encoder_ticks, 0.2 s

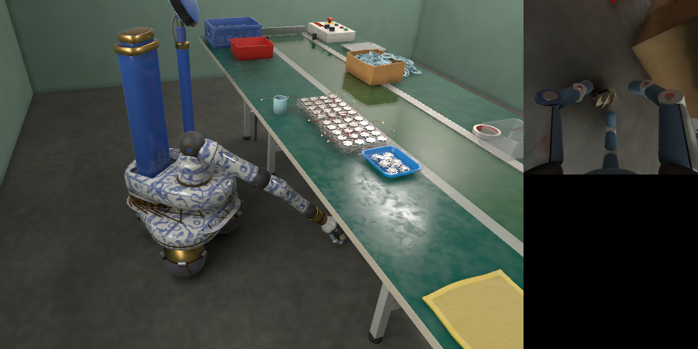R joints -23 115 30 25 18 -9 10, 686 377 41, 65 39 -65, 72 -60 36, 60, tips 0 -38 147, 32 19 146, -33 19 147. Torso joints 24. Camera 971 -1217 1415, -36 76 -55, 90 44 2
1781,3354,2392,2334,2249,1945,2166,60,0,-38,147,32,19,146,-33,19,147,24

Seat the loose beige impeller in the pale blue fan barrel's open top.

1734,3387,2246,2257,2177,1976,2413,60,0,-38,147,33,19,146,-33,19,146,24
